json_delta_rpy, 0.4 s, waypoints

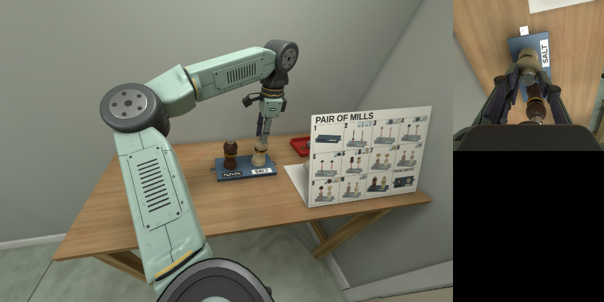R 661 -217 1019, 0 0 -100, -98 19 0, 34. Base. Head -9 41. Camera 239 -13 1338, 74 -12 -66, -16 -99 0

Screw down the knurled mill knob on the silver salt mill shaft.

{"arm": {"position": {"x": -0.3, "y": 0.0, "z": 0.3}, "grip": 0.13}, "base": {"forward": -0.1, "left": 0.0, "turn_left": 0.0}, "head": {"pan": 0.1, "tilt": -0.1}}
